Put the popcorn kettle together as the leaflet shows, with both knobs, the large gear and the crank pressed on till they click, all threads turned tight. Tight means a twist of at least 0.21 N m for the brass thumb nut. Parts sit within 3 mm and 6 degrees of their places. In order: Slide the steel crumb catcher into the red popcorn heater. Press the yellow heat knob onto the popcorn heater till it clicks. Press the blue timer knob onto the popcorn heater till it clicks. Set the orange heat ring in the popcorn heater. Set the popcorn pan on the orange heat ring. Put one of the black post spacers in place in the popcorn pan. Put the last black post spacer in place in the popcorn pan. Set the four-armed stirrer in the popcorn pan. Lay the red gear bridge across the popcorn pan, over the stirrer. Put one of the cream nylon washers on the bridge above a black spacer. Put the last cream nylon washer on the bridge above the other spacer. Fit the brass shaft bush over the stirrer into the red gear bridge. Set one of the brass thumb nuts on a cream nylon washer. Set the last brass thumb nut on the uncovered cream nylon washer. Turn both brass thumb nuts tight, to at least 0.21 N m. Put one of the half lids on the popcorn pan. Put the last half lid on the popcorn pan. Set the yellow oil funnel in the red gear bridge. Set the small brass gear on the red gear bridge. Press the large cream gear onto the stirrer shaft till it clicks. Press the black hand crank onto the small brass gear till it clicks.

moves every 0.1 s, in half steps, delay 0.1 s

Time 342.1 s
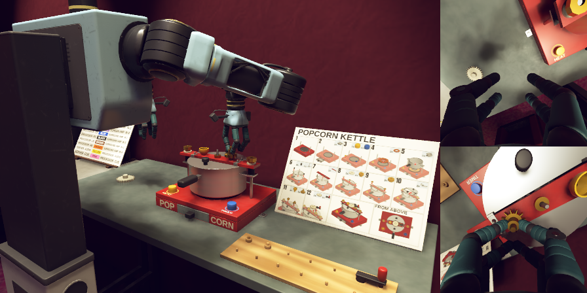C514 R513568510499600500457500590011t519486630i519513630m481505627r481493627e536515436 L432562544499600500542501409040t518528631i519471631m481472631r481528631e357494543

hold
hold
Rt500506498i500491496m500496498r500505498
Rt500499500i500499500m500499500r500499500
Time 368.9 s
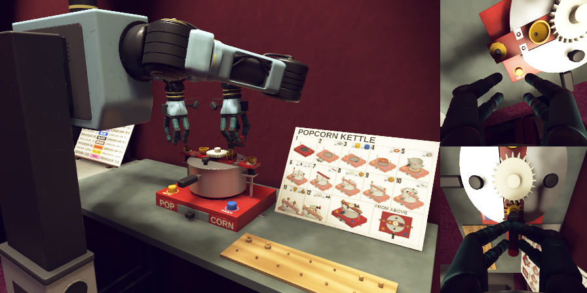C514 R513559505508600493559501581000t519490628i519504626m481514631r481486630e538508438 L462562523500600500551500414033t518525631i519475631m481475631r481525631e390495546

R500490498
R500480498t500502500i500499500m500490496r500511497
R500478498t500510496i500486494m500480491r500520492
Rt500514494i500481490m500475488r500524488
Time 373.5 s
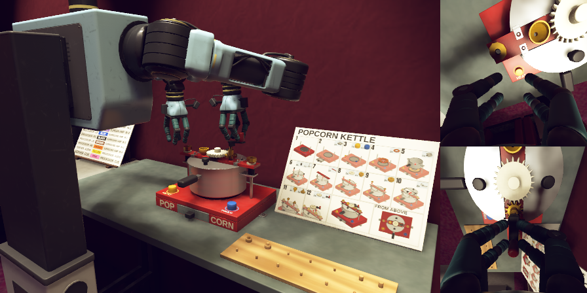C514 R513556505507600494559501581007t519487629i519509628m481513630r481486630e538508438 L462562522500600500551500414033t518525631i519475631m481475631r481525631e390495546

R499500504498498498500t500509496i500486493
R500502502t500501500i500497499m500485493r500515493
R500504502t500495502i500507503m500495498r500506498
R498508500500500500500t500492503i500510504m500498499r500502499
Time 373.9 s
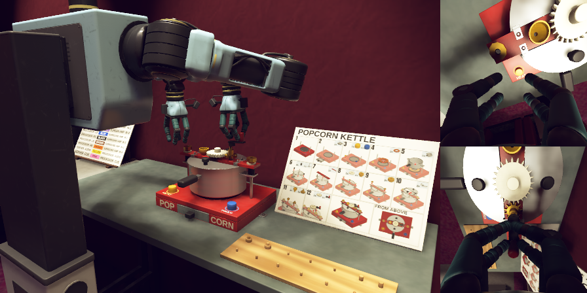C514 R513556506508599493558501581000t519491627i519503626m481513630r481487630e537508439 L462562522500600500551500414033t518525631i519475631m481475631r481525631e390495546

R498510498t500494502
R498514498t500502500i500498499m500489496r500510496
R498512498t500511496i500486493m500480491r500520491
Rt500513494i500481490m500477488r500524488
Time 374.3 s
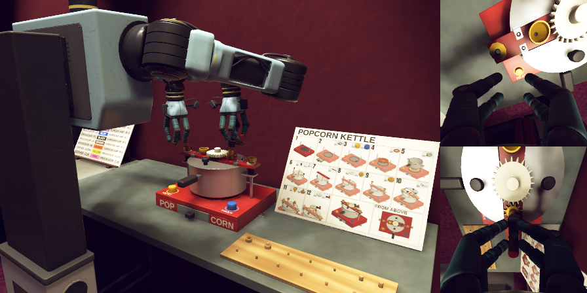C514 R513558506507599493558501581006t519487629i519509628m481513630r481486630e537509439 L462562522500600500551500414033t518525631i519475631m481475631r481525631e390495546

Ri500486493r500523489
Rt500503499i500495498m500484492r500516493
Ri500496499m500485493r500515494
Rm500484492r500515493
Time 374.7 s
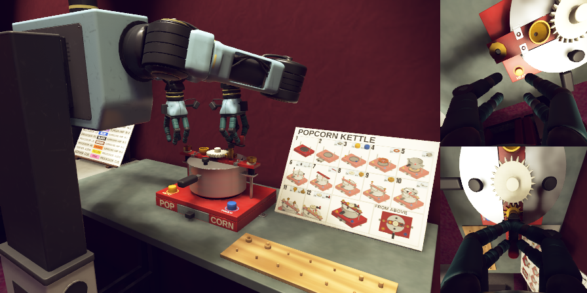C514 R513559506507600493558501581000t519491628i519503626m481512630r481487630e537509439 L462562523500600500551500414033t518525631i519475631m481475631r481525631e390495546

Ri500495498r500516493
R498494498t500505498i500494497m500483492r500517492
R498484498r500518492
R498478498i500493497m500482492
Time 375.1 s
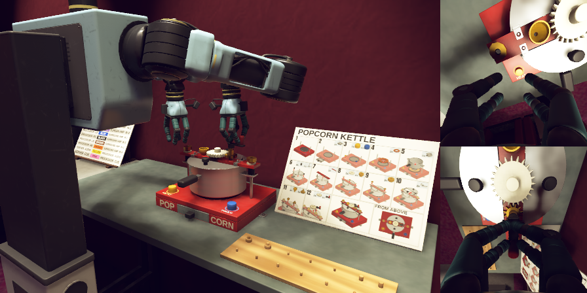C514 R512559506507599493558501581000t519491628i519503626m481512630r481487630e537509439 L462562522500600500551500414033t518525631i519475631m481475631r481525631e390495546

Rt500506497i500491495m500480490r500521490
Rt500508497i500489494m500478489r500522489
hold
hold
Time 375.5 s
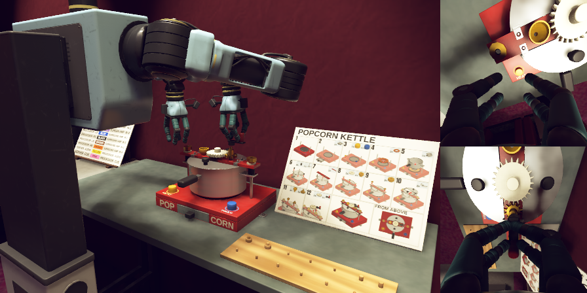C514 R513556506507600493558501581000t519492628i519503626m481512630r481487630e537508439 L462562523500600500551500414033t518525631i519475631m481475631r481525631e390495546

Rt500507496i500490494
hold
R498500498498500498500t500501499i500498499m500486494r500514494
R494502497497498491500t500494502i500508503m500496499r500504499
R492502497496498489500t500493503i500511504m500499500r500501500
R492502499t500494502i500509503m500498499
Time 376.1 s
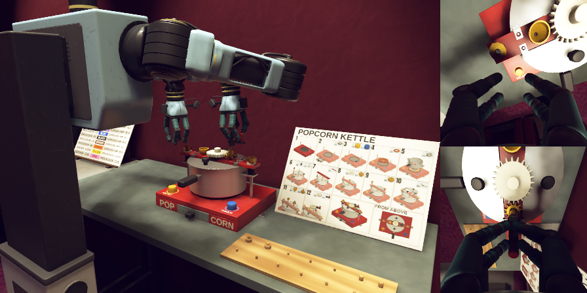C514 R512557506510599492558501581004t519487629i519508628m481513631r481486631e537508440 L462562522500600500551500414033t518525631i519475631m481475631r481525631e390495546

R494504499t500502499i500498499m500490496r500510496
R498508498t500511495i500485492m500480490r500520490
R498512498t500513494i500481490m500477488r500523488
R498514498i500486493
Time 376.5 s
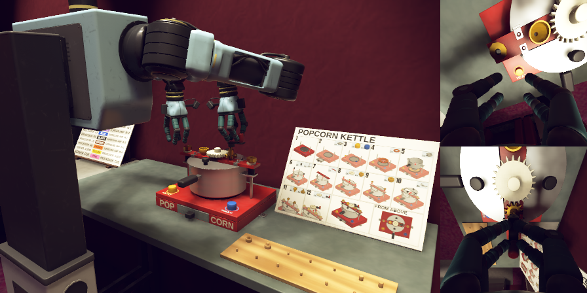C514 R512558506512599491558500582000t519492627i519503625m481512630r481488630e536508441 L462562523500600500551500414033t518525631i519475631m481475631r481525631e390495546

R498514498t500504499i500493497m500481491r500519491
Rt500498501i500502501m500491496r500510496
Rt500502499i500497498m500485493r500515493
Rt500507497i500490495m500479489r500522489
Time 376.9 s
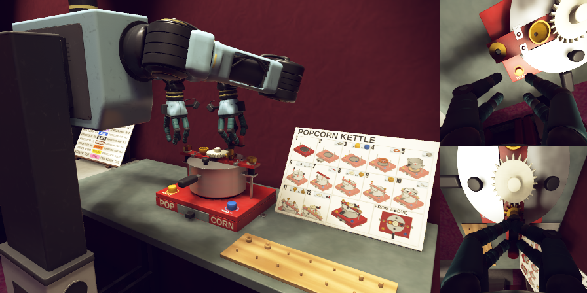C514 R512560506512599491558500582000t519491628i519504626m481512630r481488630e536509441 L462562523500600500551500414033t518525631i519475631m481475631r481525631e390495546

Ri500489494
Rt500507497
Rt500507497i500490495r500521489
hold
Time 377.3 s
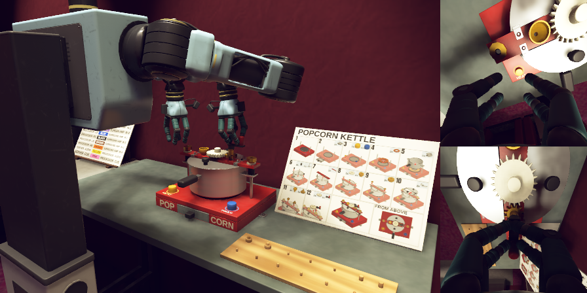C514 R512560506512599491558500582000t519492627i519503625m481506627r481495627e536509441 L462562523500600500551500414033t518525631i519475631m481475631r481525631e390495546

Rt500509497i500488495m500484492r500516492
R498504498t500496504i500508506m500505504r500495504
R498510498t500497504
R500514498t500499500i500501501m500499500r500501500
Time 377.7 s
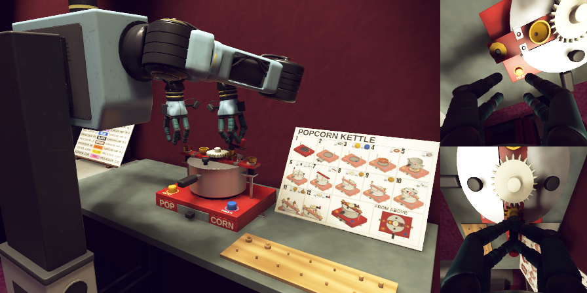C514 R512560506512599491558500582000t519489631i519505628m481508630r481492630e536509441 L462562523500600500551500414033t518525631i519475631m481475631r481525631e390495546

R501518496t500512494i500487493m500483491r500517491
R503522496t500501500i500507503m500502501r500498501
R501524496498498500500t500499502i500510505m500505503r500496502
R503526496i500512506
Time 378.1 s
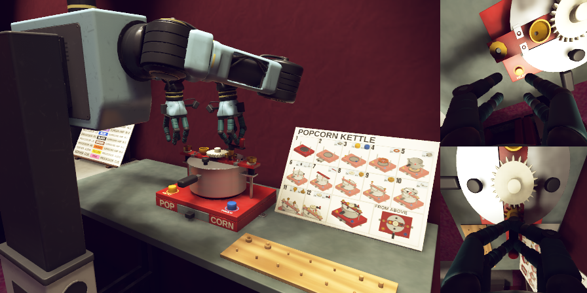C514 R511560506512599492558500582000t519492629i519503627m481508630r481492630e536509441 L462562522500600500552500414033t518525631i519475631m481475631r481525631e390495546

R505530497t500497503i500513507r500496502
Ri500514507m500502501
Rt500496502i500515507
Rt500496503i500517508m500501500
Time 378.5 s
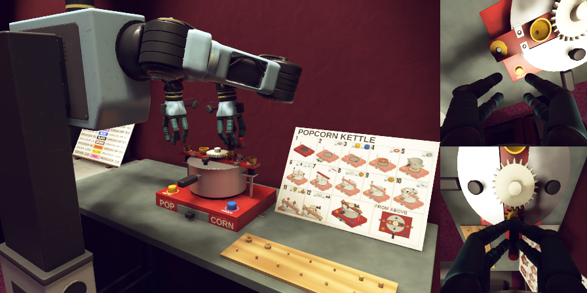C514 R511561506511599493557500582000t519492630i519504628m481511632r481488632e536510441 L462562522500600500551500414033t518525631i519475631m481475631r481525631e391495546

Rt500495503i500518508r500501500
Ri500520508m500500499r500501499
Rt500494502i500521508m500499499
Ri500522508
R504502501500500500500t500493503i500524509
Rt500495502i500526509
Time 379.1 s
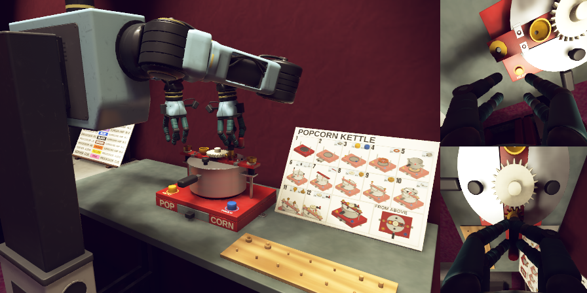C514 R511560507510599493557499582003t519486633i519505629m481511631r481489631e536510440 L462562522500600500551500414033t518525631i519475631m481475631r481525631e391495546

R504502499t500499500i500527509r500501500 L504500499
Rt500503498i500526507m500499500
Rt500504498
Rt500500499i500526504m500502500r500498500 L500500498
